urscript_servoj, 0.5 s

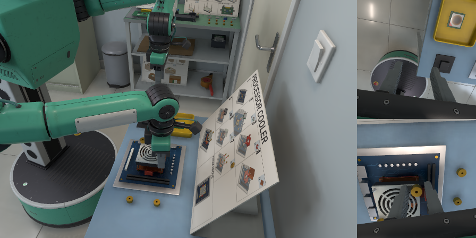R joints 94 35 -95 79 -87 88 -159, 697 -225 78, 0 -1 -100, 39 -92 1, 27. L joints 103 29 -96 103 101 -87 88, 552 72 139, 0 -1 -100, 25 -97 1, 48. Torso joints 501. Camera 909 -684 675, -26 71 -66, 93 37 4
servoj([1.6405, 0.6096, -1.6641, 1.3711, -1.5144, 1.5279, -2.7830]) # right
rq_move(192) # right
servoj([1.7939, 0.4989, -1.6721, 1.7912, 1.7637, -1.5222, 1.5365]) # left
rq_move(143) # left
set_torso([0.501])

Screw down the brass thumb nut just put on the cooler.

servoj([1.6387, 0.6093, -1.6640, 1.3735, -1.5192, 1.5255, -2.1417]) # right
rq_move(236) # right
